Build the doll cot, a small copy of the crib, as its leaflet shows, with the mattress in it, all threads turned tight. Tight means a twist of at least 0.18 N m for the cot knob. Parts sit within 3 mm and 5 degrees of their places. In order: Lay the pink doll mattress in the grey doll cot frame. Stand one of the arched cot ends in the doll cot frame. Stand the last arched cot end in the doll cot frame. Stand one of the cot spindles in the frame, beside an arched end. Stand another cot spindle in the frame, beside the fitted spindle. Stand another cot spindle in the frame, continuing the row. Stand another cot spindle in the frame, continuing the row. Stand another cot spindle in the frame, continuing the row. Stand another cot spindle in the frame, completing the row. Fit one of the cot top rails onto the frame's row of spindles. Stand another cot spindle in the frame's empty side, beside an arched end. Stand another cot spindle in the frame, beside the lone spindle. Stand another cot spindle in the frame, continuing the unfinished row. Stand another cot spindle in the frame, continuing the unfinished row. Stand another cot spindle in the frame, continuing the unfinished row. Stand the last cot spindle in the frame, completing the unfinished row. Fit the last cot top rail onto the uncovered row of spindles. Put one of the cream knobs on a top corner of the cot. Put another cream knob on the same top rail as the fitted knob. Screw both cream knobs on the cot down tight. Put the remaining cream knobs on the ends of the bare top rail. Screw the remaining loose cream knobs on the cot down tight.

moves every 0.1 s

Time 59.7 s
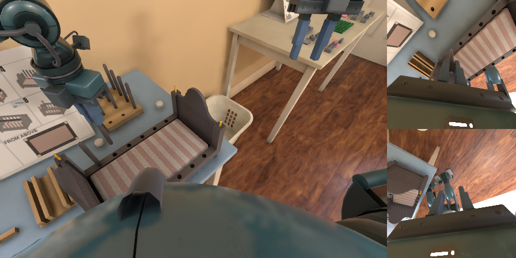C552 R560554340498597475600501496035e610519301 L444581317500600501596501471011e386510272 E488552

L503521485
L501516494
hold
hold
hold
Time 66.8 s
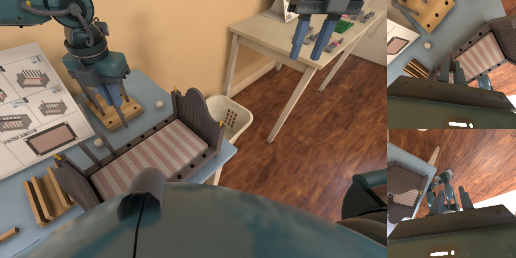C552 R561554340498597475600501496035e610519301 L452580330500600501597500477011e396510281 E488552

L504514473499508500500
L502520485499504500500
L501516494
hold
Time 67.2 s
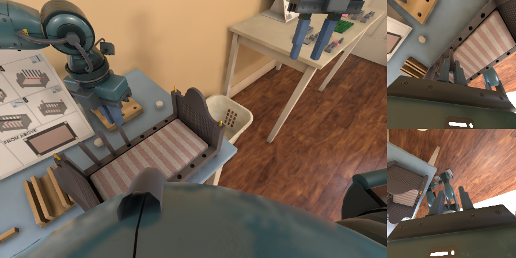C552 R561554340498597475600501496035e610519301 L453585322500600500595500469011e394512280 E488552

hold
hold
hold
L500505501
L499510502
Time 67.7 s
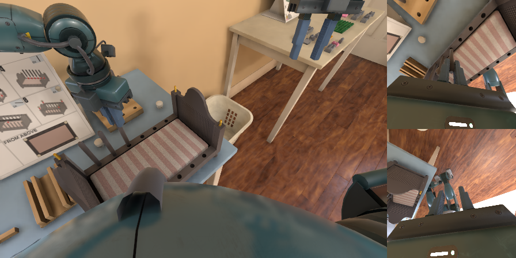C552 R560554340498597475600501496035e610519301 L453587322500600500595500469011e393512280 E488552

L499513501
L500514500
L500515500
L500514500
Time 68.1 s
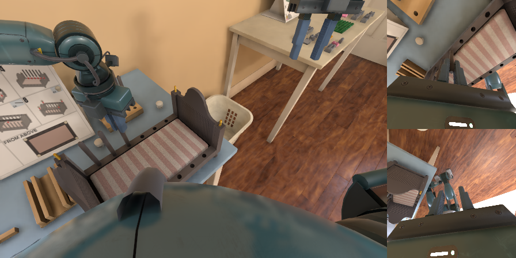C552 R560554340498597475600501496035e610519301 L453593322500600500595500469011e394515281 E488552

L500509500
hold
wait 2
L500502500500500499515
hold
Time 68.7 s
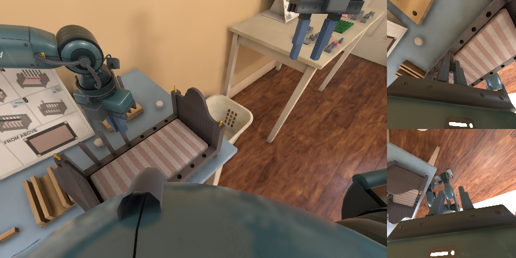C552 R560554340498597475600501496035e610519301 L453594322500600500595500469014e394516282 E488552

L500502500500500500500
hold
hold
hold
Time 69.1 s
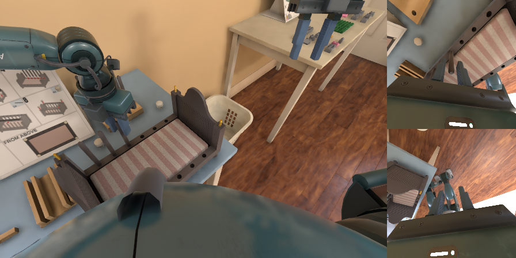C552 R561554340498597475600501496035e610519301 L453595322500600500595500469026e394516282 E488552

hold
hold
L500485500e500489496
L499469501
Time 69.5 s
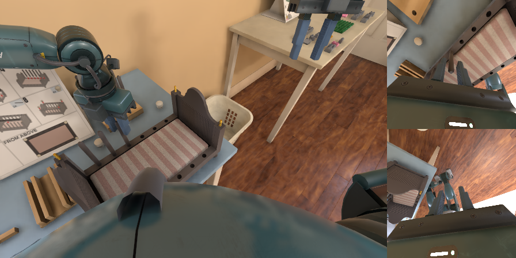C552 R561554340498597475600501496035e610519301 L453593322500600500595500469026e394515281 E488552

L497459504500497500500
L493460508500492500500
L487472515500483500500
L482487520500474500500
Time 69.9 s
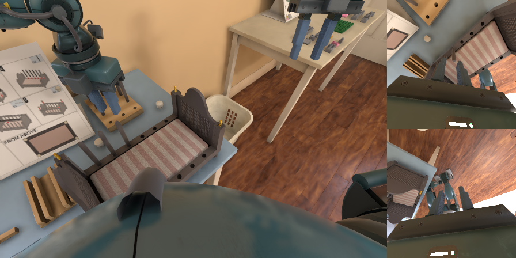C552 R560554340498597475600501496035e610519301 L450577326500600500598500482026e393509278 E488552

L480499522500468500500e501498500
L481504521500466500500e503498502
L483504520500465500500e503500503
L484504519500465500500e503501503
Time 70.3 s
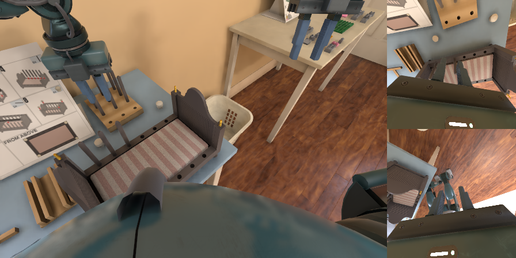C552 R560554340498597475600501496035e610519301 L442578335500600500595500530026e394509278 E488552

L484505518500465500500e503501503
L485504518500466500500e504501504
L485504517500466500500e504501504
L484504517500465500500
